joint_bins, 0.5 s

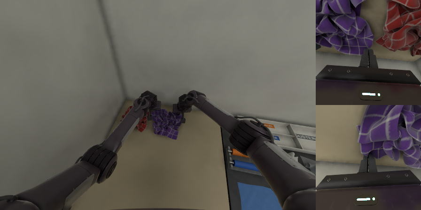R joints 56 14 -66 41 -42 -34 87, 689 -146 817, 41 -1 -91, -3 100 -2, 2. L joints 37 -6 -25 50 -6 -62 24, 685 32 853, 42 -6 -91, 14 99 0, 2. Torso joints 815. Base. Head 0 49. Camera 135 -1 1524, 66 0 -75, 0 -100 0

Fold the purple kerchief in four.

125 154 130 177 109 111 164 7 128 128 128 129 128 127 128 7 128 128 128 128 128 128
